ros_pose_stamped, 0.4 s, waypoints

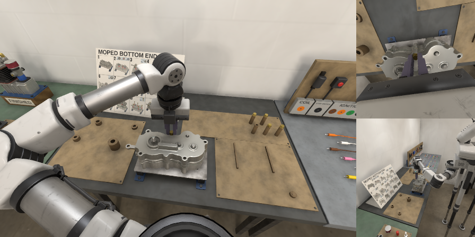R 603 74 970, -1 0 -100, 8 -100 0, 12. Base. Camera 250 9 1388, 70 8 -71, 12 -99 0
pose: {position: {x: 0.6031, y: 0.0742, z: 0.9700}, orientation: {x: 0.999, y: 0.041, z: -0.005, w: 0.001}}
gripper: {position: 0.0117}
base: {forward: 0.0000, left: 0.0000, turn_left: 0.000}

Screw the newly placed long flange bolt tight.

pose: {position: {x: 0.6041, y: 0.0742, z: 0.9702}, orientation: {x: 0.985, y: -0.174, z: -0.001, w: 0.004}}
gripper: {position: 0.0267}
